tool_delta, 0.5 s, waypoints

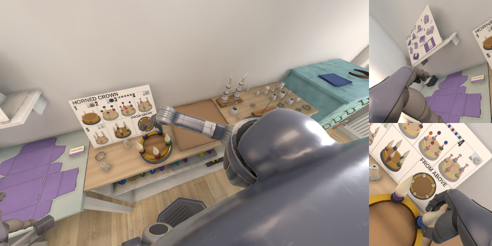R -150 587 424, 1 100 0, -56 1 83, 31, tips 14 24 125, 24 69 125, 6 70 125, -10 40 66, -21 39 59. L -484 433 21, -46 82 33, 67 57 -49, 96, tips 15 12 123, 21 -106 124, 4 -106 125, -13 -107 122, -28 -104 102. Base. Head -37 52. Camera 696, 0 78 62, 100 0 0

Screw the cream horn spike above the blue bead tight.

R499500499500501391501t500500500m500500500r500500499l500500500 L500500500 B500500500
